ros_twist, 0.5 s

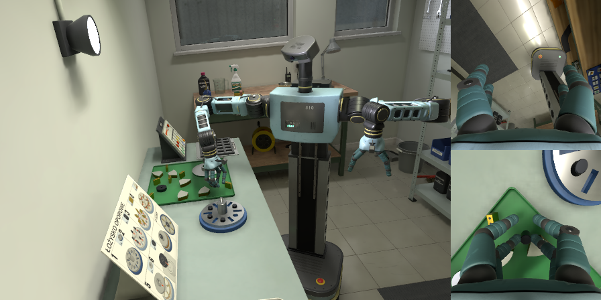R 369 -332 66, 5 19 -98, 97 -25 0, 20, tips 19 -18 131, 19 18 131, -19 15 130, -19 -15 130. L 330 300 208, 0 0 -100, 0 -100 0, 112, tips 19 66 131, 19 -66 131, -19 -66 131, -19 66 131. Base. Camera 1500 289 783, -82 -41 -40, -41 91 -8

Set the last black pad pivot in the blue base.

right_twist: {linear: {x: 0.120, y: 0.122, z: 0.090}, angular: {x: 0.00, y: 0.00, z: -0.05}}
right_gripper: {position: 0.020}
right_thumb: {thumb_x: 0.000, thumb_y: 0.000, thumb_z: 0.000}
right_index: {index_x: 0.000, index_y: 0.000, index_z: 0.000}
right_middle: {middle_x: 0.000, middle_y: 0.000, middle_z: 0.000}
right_ring: {ring_x: 0.000, ring_y: 0.000, ring_z: 0.000}
left_twist: {linear: {x: 0.000, y: 0.000, z: 0.000}, angular: {x: 0.00, y: 0.00, z: 0.00}}
left_gripper: {position: 0.112}
left_thumb: {thumb_x: 0.000, thumb_y: 0.000, thumb_z: 0.000}
left_index: {index_x: 0.000, index_y: 0.000, index_z: 0.000}
left_middle: {middle_x: 0.000, middle_y: 0.000, middle_z: 0.000}
left_ring: {ring_x: 0.000, ring_y: 0.000, ring_z: 0.000}
cmd_vel: {linear: {x: 0.000, y: 0.000}, angular: {z: 0.000}}
